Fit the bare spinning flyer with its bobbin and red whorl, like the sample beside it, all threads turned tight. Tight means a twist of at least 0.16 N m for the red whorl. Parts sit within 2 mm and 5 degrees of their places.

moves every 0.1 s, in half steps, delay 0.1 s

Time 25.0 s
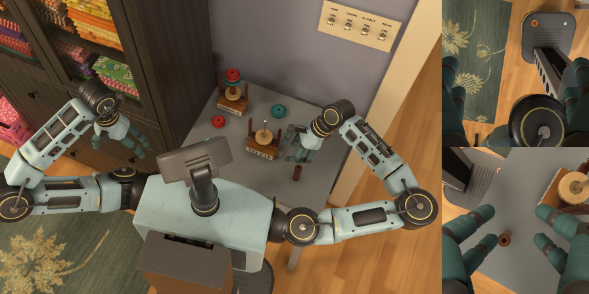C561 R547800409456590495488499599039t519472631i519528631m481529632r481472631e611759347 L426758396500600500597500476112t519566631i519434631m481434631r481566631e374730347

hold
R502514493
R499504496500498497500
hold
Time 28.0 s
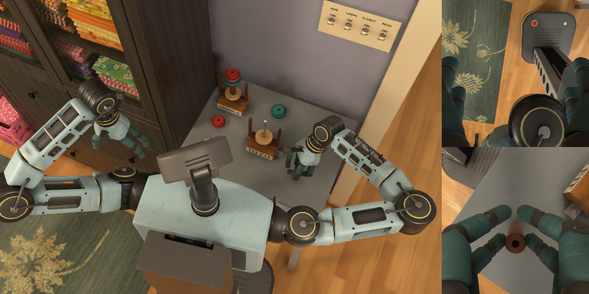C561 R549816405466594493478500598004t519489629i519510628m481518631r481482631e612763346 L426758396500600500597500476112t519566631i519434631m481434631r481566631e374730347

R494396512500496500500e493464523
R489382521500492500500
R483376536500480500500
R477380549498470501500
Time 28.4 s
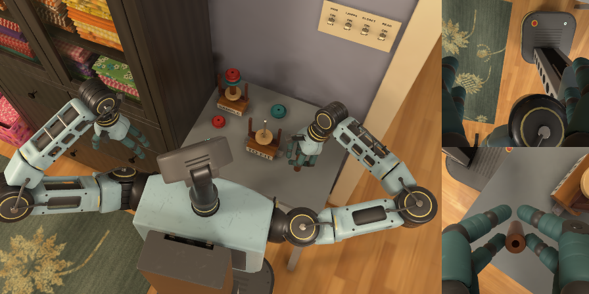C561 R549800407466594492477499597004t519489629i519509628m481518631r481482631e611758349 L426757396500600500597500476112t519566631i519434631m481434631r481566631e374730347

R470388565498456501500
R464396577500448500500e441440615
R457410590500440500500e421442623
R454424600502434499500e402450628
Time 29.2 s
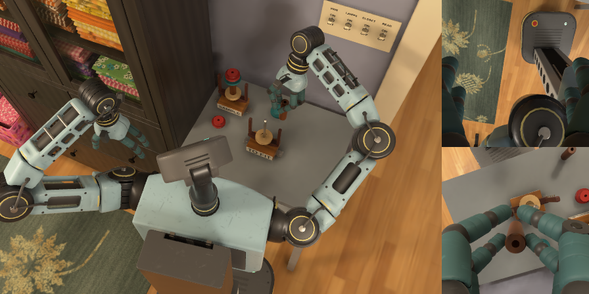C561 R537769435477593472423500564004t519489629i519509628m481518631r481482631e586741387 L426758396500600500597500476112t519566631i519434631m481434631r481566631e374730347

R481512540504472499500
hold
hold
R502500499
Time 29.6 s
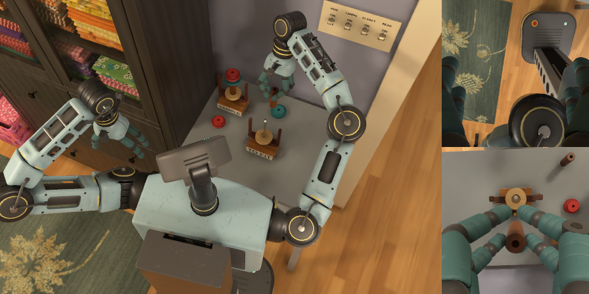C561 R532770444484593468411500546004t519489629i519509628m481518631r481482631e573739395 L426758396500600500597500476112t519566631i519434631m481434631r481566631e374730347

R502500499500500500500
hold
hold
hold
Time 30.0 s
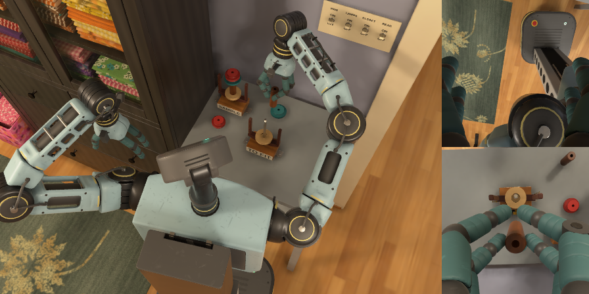C561 R532770444484594469411500545004t519489629i519509628m481518631r481482631e573739395 L426758396500600500597500476112t519566631i519434631m481434631r481566631e374730347

R492498481
R483496465
R476496450
R475498446
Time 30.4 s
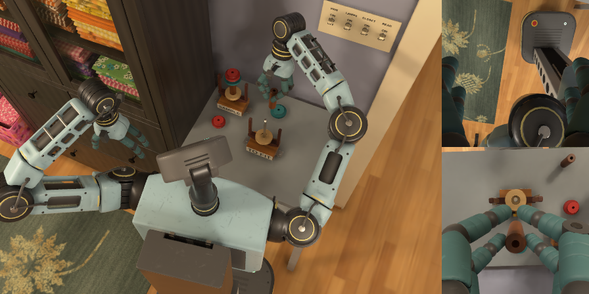C561 R531770442484594469411500545004t519489629i519509628m481518631r481482631e574739394 L426758396500600500597500476112t519566631i519434631m481434631r481566631e374730347

R478504449
R479510458e522496483
R485512471e513498490
R493510485
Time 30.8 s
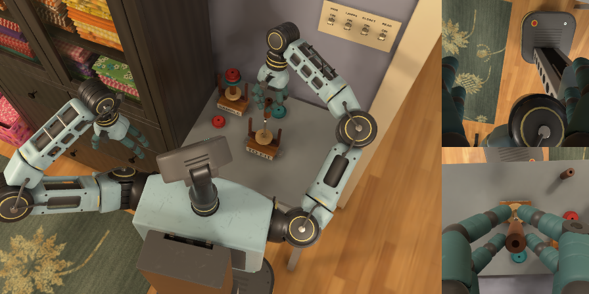C561 R526771434484594469411500545004t519489629i519509628m481518631r481482631e579739391 L426758396500600500597500476112t519566631i519434631m481434631r481566631e374730347

R498510494
R502510499
R502508499
hold
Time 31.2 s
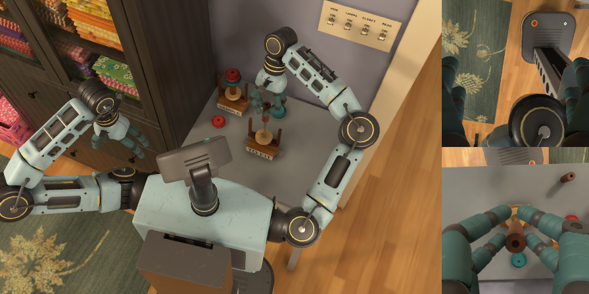C561 R525772432484594469411500545004t519489629i519509628m481518631r481482631e580739391 L426758396500600500597500476112t519566631i519434631m481434631r481566631e374730347

hold
hold
R500512497
R500528497
R500550497
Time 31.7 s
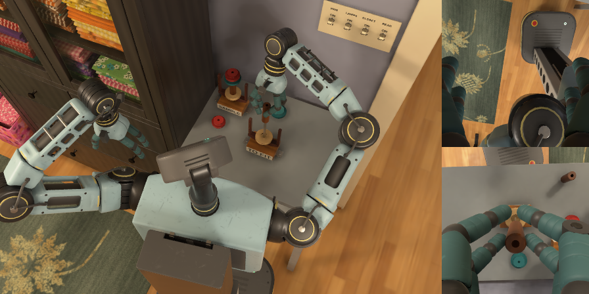C561 R525774432484594469411500545004t519489629i519509628m481518631r481482631e580740391 L426758396500600500597500476112t519566631i519434631m481434631r481566631e374730347

R502566499
R502576499
R500578497e512526503
R500576497
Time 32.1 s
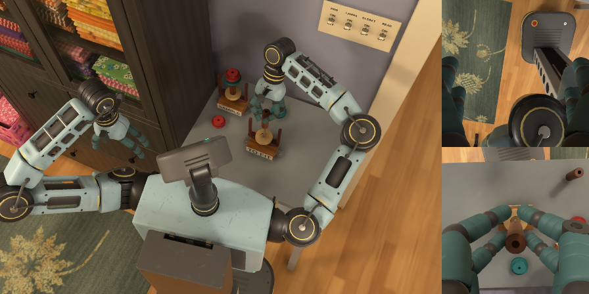C561 R525784432484593468411500545004t519489629i519509628m481518631r481483631e582744391 L426758396500600500597500476112t519566631i519434631m481434631r481566631e374730347

R500570497
R500556497
R500538497
R500520497t500497500i500504501m500496498r500504498
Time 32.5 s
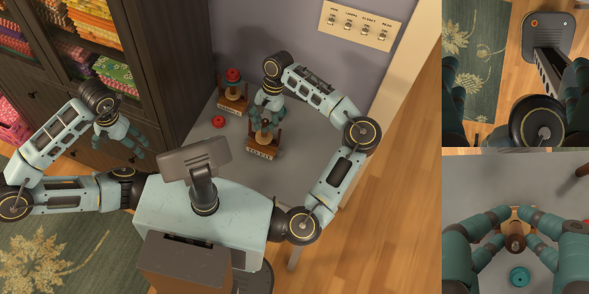C561 R525797432484593468411500545004t519489629i519509628m481518631r481483631e584749392 L426758396500600500597500476112t519566631i519434631m481434631r481566631e374730347

Rt500491501i500510502m500503499r500497499
Rt500487502i500515503m500507500r500493500
Ri500512502m500507501r500493501
hold
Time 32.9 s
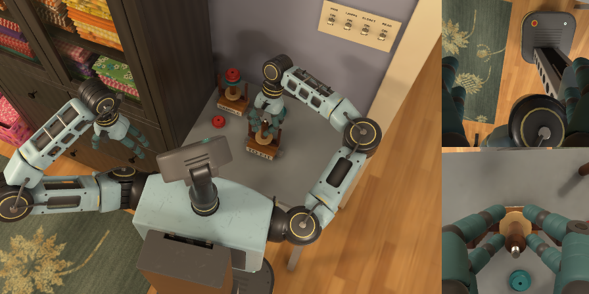C561 R525799432484594469411500545020t519481630i519518630m481520630r481480631e585750392 L426758396500600500597500476112t519566631i519434631m481434631r481566631e374730347

Rr500498500
Rt500499500m500501500
hold
hold
R502468499t500489500i500512500m500511500r500488500
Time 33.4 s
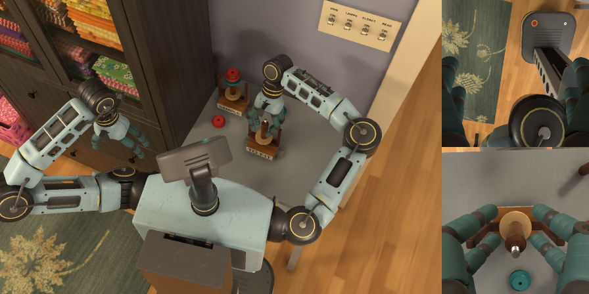C561 R525799432484594469411500545033t519475631i519524631m481525631r481475631e585750392 L426758396500600500597500476112t519566631i519434631m481434631r481566631e374730347

R502442503502498499500t500487500i500514500m500513500r500487500
R511440524506486498500r500489500
R521462550509468495500e462480520
R531498575516448495500i500502500e454492529
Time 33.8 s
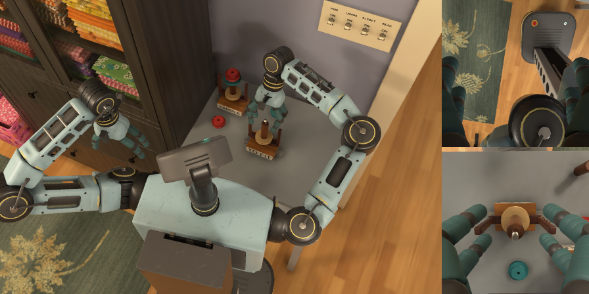C561 R526791435486594470409499541057t519463631i519537631m481536631r481464631e583747392 L426758396500600500597500476112t519566631i519434631m481434631r481566631e374730347

R536530588522432493500
R541556595526424495500
R545570597529422498500
R545582597530422502500
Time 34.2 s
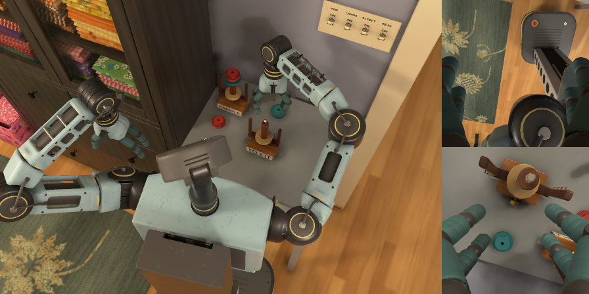C561 R533796450498598478400499503059t519462631i519538631m481538631r481463631e575748397 L426758396500600500597500476112t519566631i519434631m481434631r481566631e374730347

R543590591531424504500e490540516
R540602583528428506500e493548513
R536608571525436506500e496552511
R525604551517456505500e493550508
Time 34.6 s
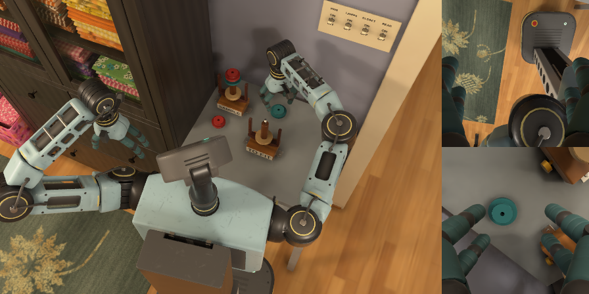C561 R540812467501600494409498460059t519462631i519538631m481538631r481463631e572755400 L426758396500600500597500476112t519566631i519434631m481434631r481566631e374730347

R516590530511476501500e493546508
R508558514506490501500e495532504
Re498516501
hold
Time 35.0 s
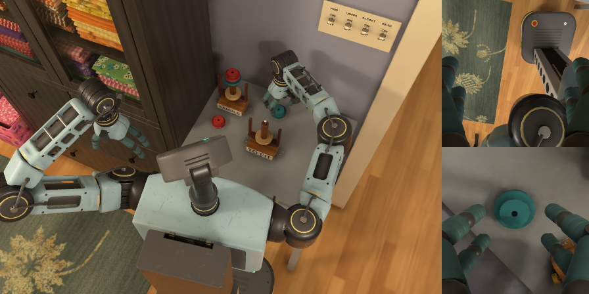C561 R543826472500600499416499446059t519462631i519538631m481538631r481463631e571763402 L426758396500600500597500476112t519566631i519434631m481434631r481566631e374730347

hold
hold
R502516499t500504500i500496500m500496500r500504500
R502532499i500494500m500494500r500506500
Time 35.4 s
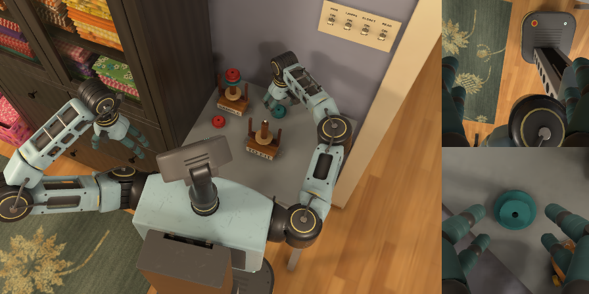C561 R543827473500600500416500446059t519462631i519538631m481538631r481463631e571764402 L426758396500600500597500476112t519566631i519434631m481434631r481566631e374730347

R500542497i500496500m500496500r500503500
R500540497t500505499i500493499m500493499r500507499
R500532497t500501500i500500499m500500499r500500499
R502526499i500501500m500501500r500499500
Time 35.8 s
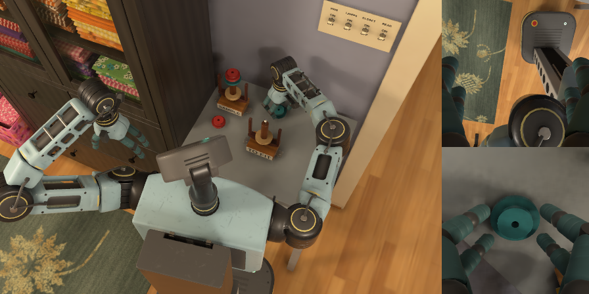C561 R543834473500600500416500446047t519468631i519531631m481531631r481469631e571767402 L426758396500600500597500476112t519566631i519434631m481434631r481566631e374730347

hold
hold
R500504497t500499500
Rt500505500i500495500m500495500r500505500
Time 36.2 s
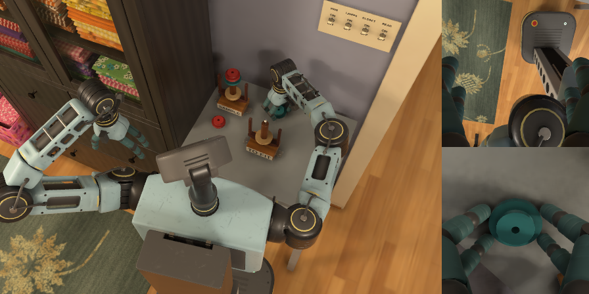C561 R543836473500600500416500446049t519467631i519533631m481533631r481467631e570768402 L426758396500600500597500476112t519566631i519434631m481434631r481566631e374730347

hold
hold
Rt500499500i500500501m500500501r500505500
Rt500502500i500497500m500497500r500503500
Rt500508499i500489498m500489498r500510498
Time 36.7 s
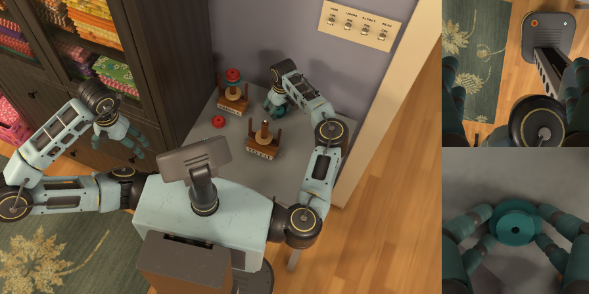C561 R543836473500600500416500446045t519469631i519531631m481531631r481470631e570768402 L426758396500600500597500476112t519566631i519434631m481434631r481566631e374730347

Rt500513497i500481495m500481495r500517495
Rt500514496i500479494m500479494r500520494
Ri500481495m500481495r500519495
Rt500512497
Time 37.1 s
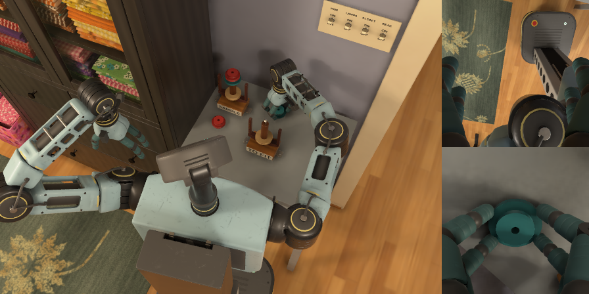C561 R542836473500600500416500446041t519471630i519529631m481528631r481472630e570768402 L426758396500600500597500476112t519566631i519434631m481434631r481566631e374730347

Rm500481495
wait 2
R502494499
R500480497
R499450493
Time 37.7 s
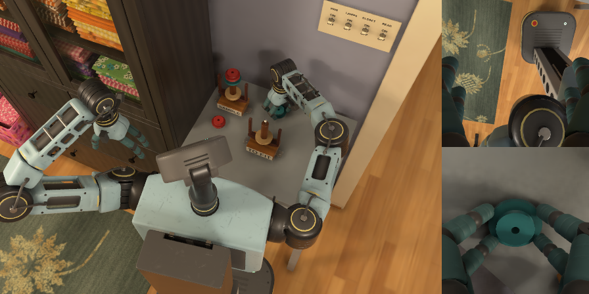C561 R543836473500600500416500446040t519471630i519529631m481528631r481473630e570768402 L426758396500600500597500476112t519566631i519434631m481434631r481566631e374730347

R496422485502504499500e517458492
R489396473500514500500e523444484
R483380460500528500500e526436482
R479374448498544501500e528438478
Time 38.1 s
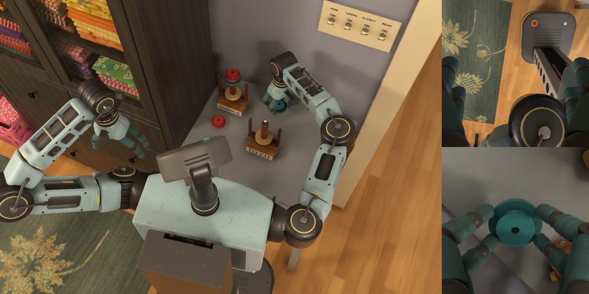C561 R542825471500600500414500448040t519471630i519529631m481528631r481473630e573762401 L426758396500600500597500476112t519566631i519434631m481434631r481566631e374730347

R475374439500554500500e529436472
R470380429498562501500e525438470
R465384423498566501500
R464396419498572501500
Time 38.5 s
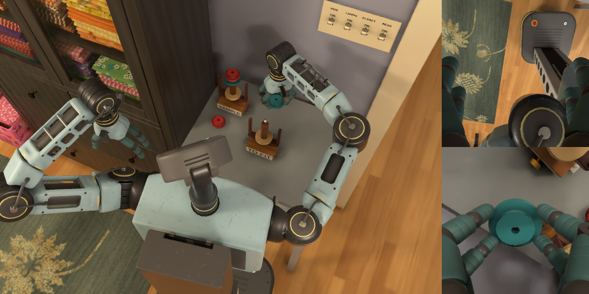C561 R537801460500600501402500480040t519471630i519529631m481528631r481473630e579751396 L426758396500600500597500476112t519566631i519434631m481434631r481566631e374730347

R466410418498576501500
R470448427498566501500
R477482442498550501500
R484502464497530502500
